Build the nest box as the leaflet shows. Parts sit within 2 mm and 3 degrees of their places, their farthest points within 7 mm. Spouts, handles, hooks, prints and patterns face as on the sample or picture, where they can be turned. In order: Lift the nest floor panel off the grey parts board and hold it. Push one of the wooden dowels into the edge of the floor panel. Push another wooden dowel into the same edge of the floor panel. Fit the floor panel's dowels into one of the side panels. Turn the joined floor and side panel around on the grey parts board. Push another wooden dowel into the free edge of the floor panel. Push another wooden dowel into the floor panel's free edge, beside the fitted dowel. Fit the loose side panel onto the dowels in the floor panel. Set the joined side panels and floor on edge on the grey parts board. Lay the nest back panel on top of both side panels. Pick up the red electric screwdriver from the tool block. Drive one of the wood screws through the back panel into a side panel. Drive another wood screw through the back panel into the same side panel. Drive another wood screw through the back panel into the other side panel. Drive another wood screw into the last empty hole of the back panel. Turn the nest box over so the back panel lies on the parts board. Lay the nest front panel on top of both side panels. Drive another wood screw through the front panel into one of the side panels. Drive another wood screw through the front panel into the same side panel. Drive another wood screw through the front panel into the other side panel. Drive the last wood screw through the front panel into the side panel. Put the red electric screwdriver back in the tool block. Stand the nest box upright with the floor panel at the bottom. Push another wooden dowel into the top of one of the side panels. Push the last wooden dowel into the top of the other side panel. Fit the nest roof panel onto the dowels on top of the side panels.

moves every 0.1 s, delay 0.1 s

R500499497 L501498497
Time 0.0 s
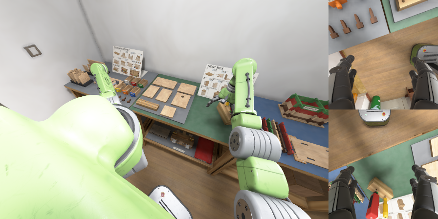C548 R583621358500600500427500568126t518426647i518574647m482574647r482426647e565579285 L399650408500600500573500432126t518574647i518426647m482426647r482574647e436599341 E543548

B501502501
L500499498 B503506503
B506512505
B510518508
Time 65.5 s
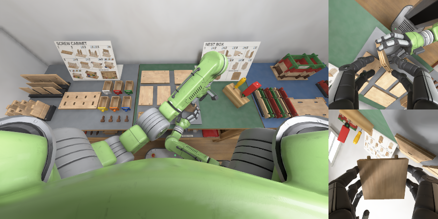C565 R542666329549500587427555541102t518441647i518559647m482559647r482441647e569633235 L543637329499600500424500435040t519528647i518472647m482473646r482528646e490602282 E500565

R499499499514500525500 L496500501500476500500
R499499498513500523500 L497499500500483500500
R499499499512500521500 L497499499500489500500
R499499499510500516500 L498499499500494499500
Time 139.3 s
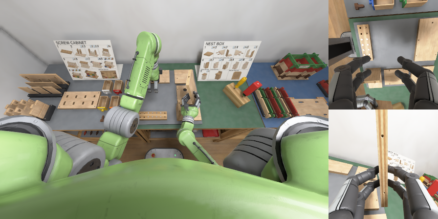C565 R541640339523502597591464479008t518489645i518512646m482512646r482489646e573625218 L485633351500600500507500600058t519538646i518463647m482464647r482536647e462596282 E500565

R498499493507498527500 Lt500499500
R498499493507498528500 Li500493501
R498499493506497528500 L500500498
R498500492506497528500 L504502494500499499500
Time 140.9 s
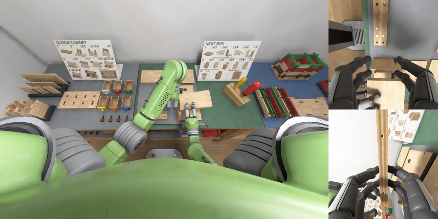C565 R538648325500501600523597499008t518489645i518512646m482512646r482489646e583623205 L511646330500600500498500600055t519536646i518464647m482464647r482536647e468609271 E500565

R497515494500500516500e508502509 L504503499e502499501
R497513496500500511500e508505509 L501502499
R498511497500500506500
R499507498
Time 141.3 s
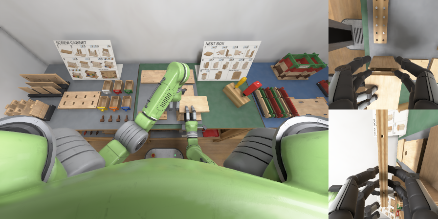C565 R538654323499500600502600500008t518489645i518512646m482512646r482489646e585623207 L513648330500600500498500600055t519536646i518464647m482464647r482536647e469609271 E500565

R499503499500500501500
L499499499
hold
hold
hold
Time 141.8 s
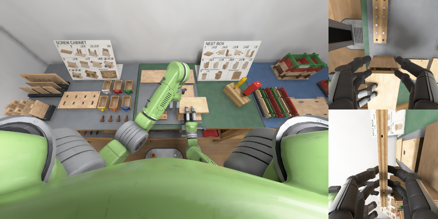C565 R538656323499501600500600499008t518489645i518512646m482512646r482489646e585624208 L513648330500600500498500600055t519536646i518464647m482464647r482536647e469609271 E500565

hold
R499502500500500499500 L501501499
R500504501 L504502500
R500505501499500499500 L508503500
R500505500 L510504500e506497503
R499505500 L511505500
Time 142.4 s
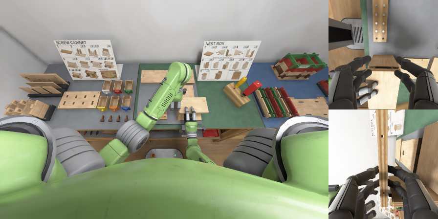C565 R538658324499502600501600498008t518489645i518512646m482512646r482489646e584625207 L516649330500600500498500600055t519536646i518464647m482464647r482536647e470609272 E500565

R499504499 L510506500
R499503499 L506507500
L502508500
R499502499 L500510499
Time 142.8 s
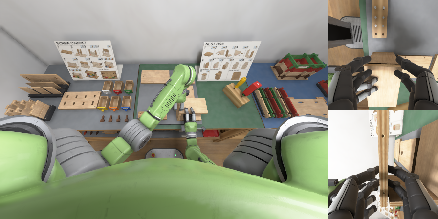C565 R538660324499501600500600499008t519489645i518512646m482512646r482488646e583626208 L520652331500600500498500600055t519536646i518464647m482464647r482536647e472610273 E500565

L499511499
R500503499 L499511500
R499503499 L499513500
R499503499 L499516499
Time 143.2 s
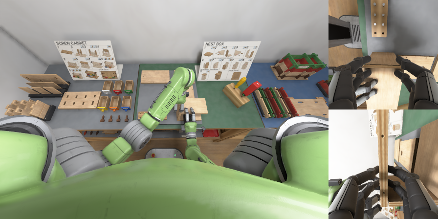C565 R538661324499501600500600499008t519489645i518512646m482512646r482488646e583626208 L520656331501600501498499600055t519536646i518464647m482463646r482535646e472613274 E500565

R500503499 L499519498499500501500r500502501
R500503499 L498520498
L498522498m500502503r500503502
R499503500499500499500
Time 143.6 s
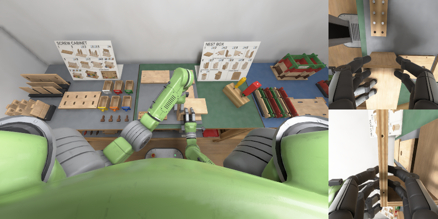C565 R538661325499501600500600499008t519489645i518512646m482512646r482488646e582626209 L521657332502600501498499600055t519536646i518464647m482463644r482535645e472614274 E500565

L498522498m500503504
Lr500503503
Lr500504503
Lm500503505
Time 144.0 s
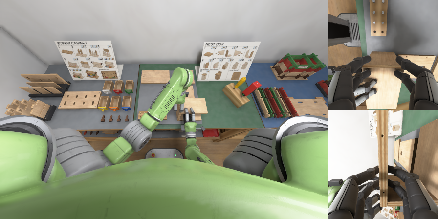C565 R538661325500501600501600499008t519489645i518512646m482512646r482488646e582626210 L521657332503600501498499600055t519536646i518464647m482463645r482535645e472614275 E500565

Lr500504504
Lm500503505
Lr500504503
Lt500503500i500497500m500500504r500508503
R500502500 L498521499t500509500i500491500m500493504r500515502
L498518499t500514500i500486500m500485503r500524501
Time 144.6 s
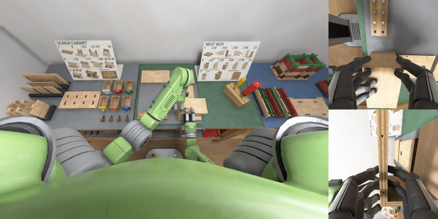C565 R538661325500501600501600499008t519489645i518512646m482512646r482488646e582626210 L521656332503600501498500600056t519536646i518464647m482464646r482535646e472614275 E500565

R499501500500500499500 L499511499500500503500m500481503r500527500
L499504500500500502500m500478502r500529499
R499500500500500500500 L498496501500501501500m500476501r500521498
R499500499 L496488504501503501500m500478499r500499499
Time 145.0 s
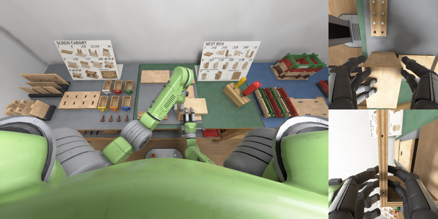C565 R538661324500501600501600499008t519489645i518512646m482512645r482488646e583626210 L521655331503600500499500600082t519549646i518451647m482460649r482557647e472613274 E500565

L493484512502508502500m500495498r500489500
L490488520501513504500m500506498r500487500
L487496528501517506500m500509498
L486504534502520508500m500507499
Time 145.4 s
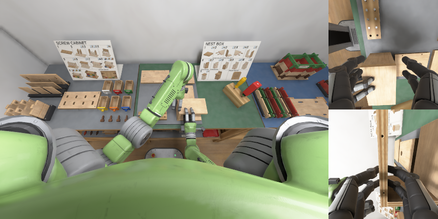C565 R538661324500501600501600499008t519489645i518512646m482512646r482489646e584626210 L518651336500600500510500599083t519550646i518450647m482443648r482554646e473608277 E500565

L485510536503521508500
L485513536504521508500
Rt500534478i500451457 L485514535505522507500
L484514535505522507500
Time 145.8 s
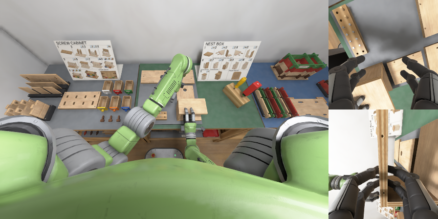C565 R538661324500501600501600499008t519489645i518512646m482512646r482488646e584626210 L511654352488599505540500592084t519550646i518450647m482449647r482551646e476604286 E500565

L484514535506522506500e500500512
L484513536506522506500
L484514535507521506500
L484514534508521505500
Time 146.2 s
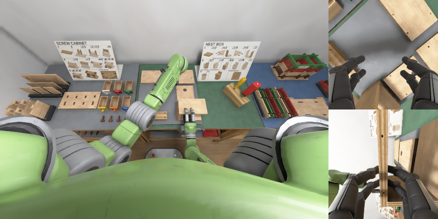C565 R538662324500501600501600499008t519489645i518512646m482512646r482488646e584626210 L505661368482597516568501573084t519550646i518450647m482450647r482551646e477604292 E500565

L484514534508522504500
L483514535508522504500
L483514535509522503500
L483513535509522502500
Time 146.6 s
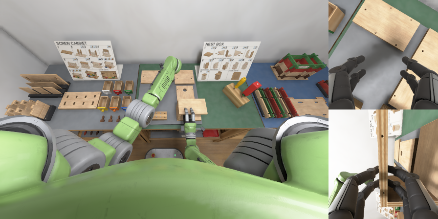C565 R538662324500501600501600499008t519489645i518512646m482512646r482488646e584626210 L498667384482593531588501548084t519550646i518450647m482450647r482551646e475608295 E500565

L483513535509522502500
L484514534509521501500
L486515529508518500500
L489516522507514500500
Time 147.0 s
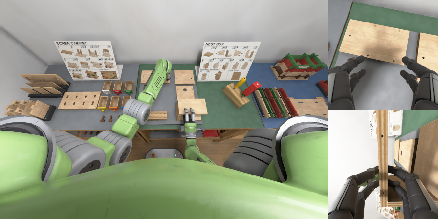C565 R538662324500501600501600499008t519489645i518512646m482512646r482488646e584626210 L491673400492588546599500517084t519550646i518450647m482450647r482551646e470611299 E500565

L493516514505509500500
L496515506503505500500
L498511501
L499507499
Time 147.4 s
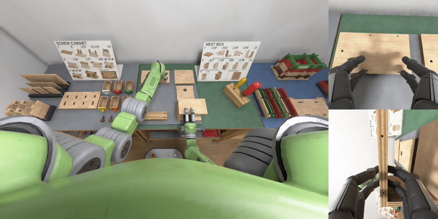C565 R538662323500501600501600499008t519489645i518512646m482512646r482488646e584626210 L489680407499585552600501502084t519550646i518450647m482450647r482551646e467613302 E500565

hold
hold
hold
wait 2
L499503499500500499500
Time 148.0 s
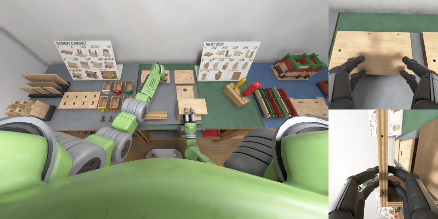C565 R538662324500501600501600499008t519489645i518512646m482512645r482488646e584626210 L488682407499585553600500501084t519550646i518450647m482450647r482551646e467613302 E500565

L499506499
L499507500
L499508500
L499507499
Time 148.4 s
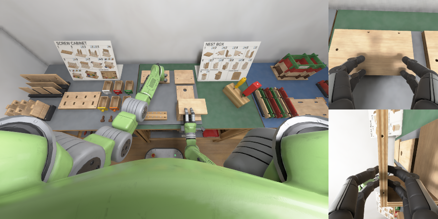C565 R538662324500501600501600499008t519489645i518512646m482512645r482488646e584626210 L488684408500585553600500501084t519550646i518450647m482450647r482551646e467614302 E500565

L500506498
L500505497
L499505493
L499504487499500499500
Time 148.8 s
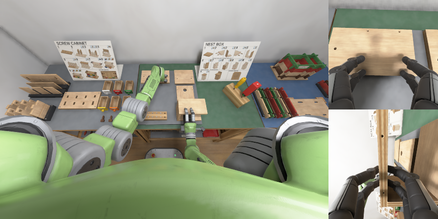C565 R538662324500501600501600499008t519489645i518512646m482512645r482488646e584626210 L488686407499585553600500501084t519550646i518450647m482450646r482549646e467614303 E500565

L499504481498500499500
L499504474497500500500r500501501
L500504469497500500500r500502501
L500504467497499499500
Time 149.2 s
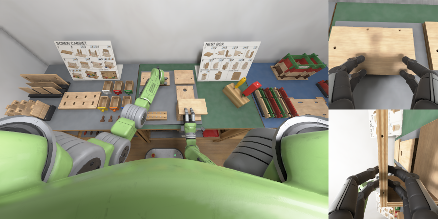C565 R538662324500501600500600499008t519489645i518512646m482512645r482488646e584626210 L489686399500586551600500501084t519550646i518450647m482451647r482549647e466617296 E500565

L499504467496499500500m500498500
L499504468496500500500r500502500
L499504467497500500500
L499505467497500500500
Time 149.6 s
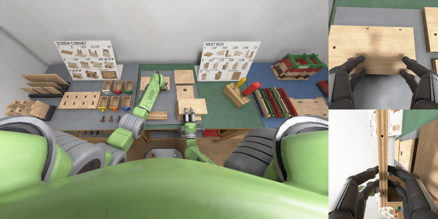C565 R538662324500501600500600499008t519489645i518512646m482512645r482488646e584626210 L489686387500588548600500501084t519550646i518450647m482451647r482549647e464621286 E500565

L499505468496500500500
L500505473r500502499
L500504478497499500500m500497500
L499504483r500503499
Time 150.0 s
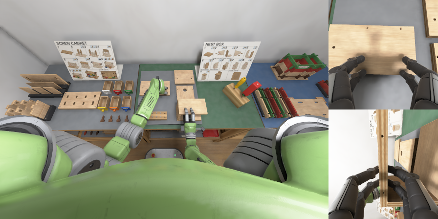C565 R538662324500501600501600499008t519489645i518512646m482512645r482488646e584626210 L489686376500589546600500501084t519550646i518450647m482451647r482549647e462624276 E500565

L499503487
L499498491498500499500r500503500
L499493495
L499490498
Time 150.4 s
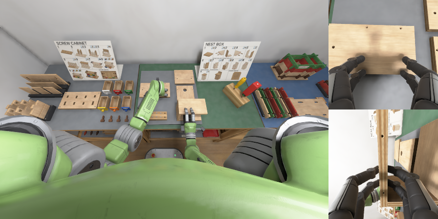C565 R538662324500501600501600499008t519489645i518512646m482512645r482488646e584626210 L489686372500590543600499501084t519550646i518450647m482449647r482551646e461624273 E500565

L500490500m500501500r500499500
L500494500
hold
Lm500501500
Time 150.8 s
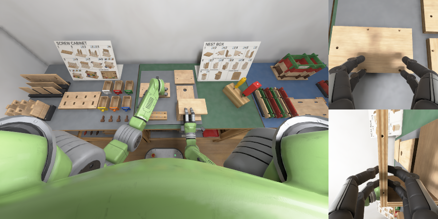C565 R538662324500501600501600499008t519489645i518512646m482512645r482488646e584626210 L489683372500590543600499501084t519550646i518450647m482449647r482551646e461623273 E500565

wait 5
L500500500
Ri501451456r501548460
hold
hold
L499499500499497500500t500506500i500494500m500495500r500505500
L498498501498493500500t500511500i500488500m500489500r500511500
L497497503497487500500t500516500i500484500m500484500r500516500
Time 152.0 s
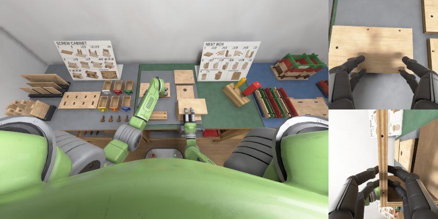C565 R538662324500501600501600499008t519489645i518512645m482512645r482488646e584626210 L489683372499590543600499503086t519551646i518449647m482449647r482551646e461623274 E500565

L497497506495481499500t500515501i500482500m500482500r500518500
L496497508493476498500t500513500i500487500m500487500r500513500
L495498508492473498500t500508500
L494498508493472497500t500503500m500498500
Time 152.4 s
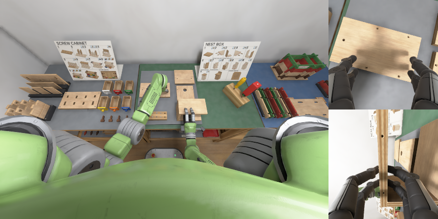C565 R538662324500501600501600499008t519489645i518512645m482512645r482488646e584626210 L487682374490593535595499530125t519570647i518429647m482429647r482572646e464620281 E500565

L494498508493472496500
L494499508493473495500
L494498508494473495500
L493499508495472494500
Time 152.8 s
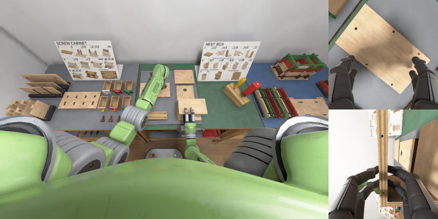C565 R538662324500501600501600499008t519489645i518512645m482512645r482488646e584626210 L485682378485597518575499567126t519573647i518427647m482427647r482573647e468614294 E500565

L493499508495472494500
L493499507496473493500
L493498508497473493500
L494500507498473493500
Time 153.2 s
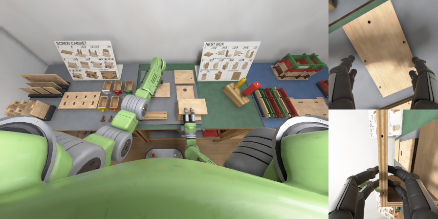C565 R538662324500501600500600499008t519489645i518512645m482512645r482488646e584626210 L482681381489599505540500591126t519573647i518427647m482427647r482573647e467609304 E500565

L494501506499475493500
L494503504499481494500
L496504503500487496500
L498505501500493498500
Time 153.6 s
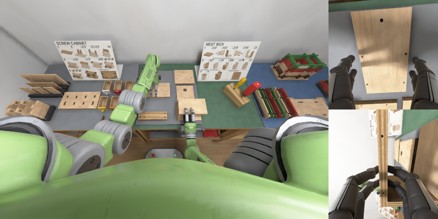C565 R538662323500501600501600499008t519489645i518512645m482512645r482488646e584626210 L480682384498600500505500600126t519573647i518427647m482427647r482573647e465608309 E500565

L499504500
L500502500500500499500
hold
L499499499
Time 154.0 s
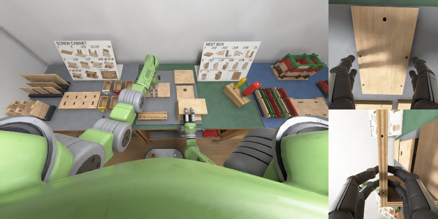C565 R538662323500501600501600499008t519489645i518512645m482512645r482488646e584626210 L480684384500600499499501600126t519573647i518427647m482427647r482573647e464608310 E500565

hold
Rt499533479i501451456m501452459r501548460
Lt500505497i500495498m500495498r500505498
Lt500514492i500485493m500485493r500515493
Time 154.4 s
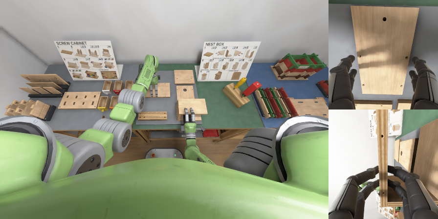C565 R538662323500501600501600499008t518489645i518512645m482512645r482488646e584626210 L480684384500600499499501600126t519573647i518427647m482427647r482573647e464608310 E500565

Lt500522485i500476486m500477486r500523486
Lt500522483i500476484m500476484r500524484
Lt500515487
hold
